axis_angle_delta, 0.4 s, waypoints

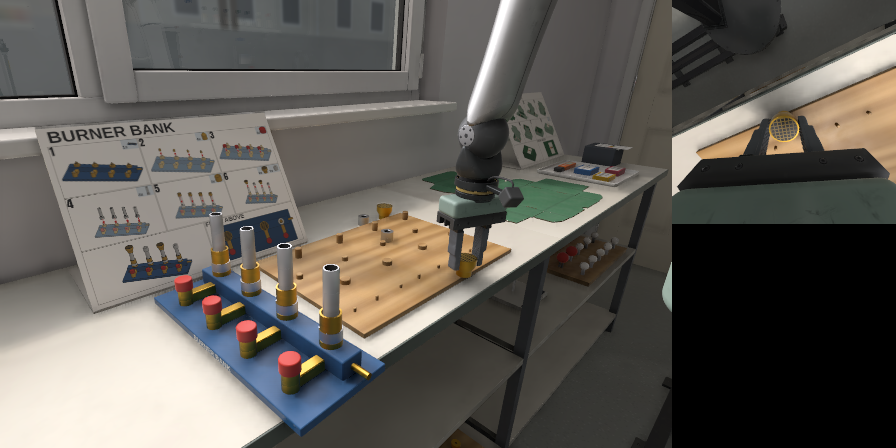R 192 -362 38, 0 0 -100, 100 0 0, 39. Base. Camera 655 156 358, -35 -86 -36, -93 37 1

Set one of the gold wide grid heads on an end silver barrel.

position: 0.0 0.0 0.6; rotation: 0.04 -0.01 -1.00 0.5; gripper: 0.0
base: 0.0 0.0 0.0
